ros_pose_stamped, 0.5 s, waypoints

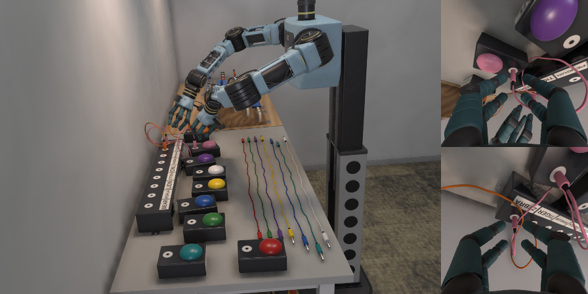R 600 -128 145, 50 29 -81, -50 87 0, 25, tips 19 -21 131, 19 21 131, -19 19 131, -19 -19 131. L 487 -46 125, 39 -37 -84, 70 71 1, 22, tips 19 19 131, 19 -19 131, -19 -20 131, -19 19 131. Base. Camera 374 1531 705, 2 -92 -38, -100 1 -8
right_pose: {position: {x: 0.5997, y: -0.1278, z: 0.1446}, orientation: {x: -0.247, y: 0.920, z: 0.080, w: 0.295}}
right_gripper: {position: 0.0255}
right_thumb: {thumb_x: 0.0186, thumb_y: -0.0209, thumb_z: 0.1308}
right_index: {index_x: 0.0186, index_y: 0.0207, index_z: 0.1311}
right_middle: {middle_x: -0.0186, middle_y: 0.0192, middle_z: 0.1312}
right_ring: {ring_x: -0.0186, ring_y: -0.0190, ring_z: 0.1314}
left_pose: {position: {x: 0.4866, y: -0.0457, z: 0.1250}, orientation: {x: 0.367, y: 0.887, z: -0.101, w: 0.261}}
left_gripper: {position: 0.0219}
left_thumb: {thumb_x: 0.0186, thumb_y: 0.0193, thumb_z: 0.1305}
left_index: {index_x: 0.0186, index_y: -0.0188, index_z: 0.1308}
left_middle: {middle_x: -0.0186, middle_y: -0.0196, middle_z: 0.1311}
left_ring: {ring_x: -0.0186, ring_y: 0.0187, ring_z: 0.1307}
base: {forward: 0.0000, left: 0.0000, turn_left: 0.000}

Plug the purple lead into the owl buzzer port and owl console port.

right_pose: {position: {x: 0.4985, y: -0.1723, z: 0.2226}, orientation: {x: -0.371, y: 0.917, z: -0.027, w: 0.144}}
right_gripper: {position: 0.0232}
right_thumb: {thumb_x: 0.0186, thumb_y: -0.0203, thumb_z: 0.1309}
right_index: {index_x: 0.0186, index_y: 0.0191, index_z: 0.1310}
right_middle: {middle_x: -0.0186, middle_y: 0.0200, middle_z: 0.1312}
right_ring: {ring_x: -0.0186, ring_y: -0.0198, ring_z: 0.1314}
left_pose: {position: {x: 0.4130, y: 0.0810, z: 0.2089}, orientation: {x: 0.460, y: 0.880, z: 0.007, w: 0.118}}
left_gripper: {position: 0.0226}
left_thumb: {thumb_x: 0.0186, thumb_y: 0.0194, thumb_z: 0.1306}
left_index: {index_x: 0.0186, index_y: -0.0196, index_z: 0.1308}
left_middle: {middle_x: -0.0186, middle_y: -0.0199, middle_z: 0.1310}
left_ring: {ring_x: -0.0186, ring_y: 0.0195, ring_z: 0.1307}
